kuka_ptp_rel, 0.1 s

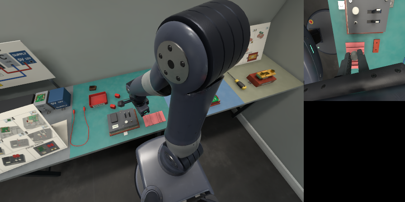R joints -21 17 122 -1 41 96, 319 97 136, 0 -1 -100, 96 27 0, 17. Torso joints 540. Base. Head -17 57. Camera 7 133 732, 52 -16 -84, -30 -95 0

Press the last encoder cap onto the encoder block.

PTP_REL {A1 -3.35, A2 2.64, A3 -1.42, A4 0.00, A5 -1.23, A6 3.35}
GRIP(0.0)
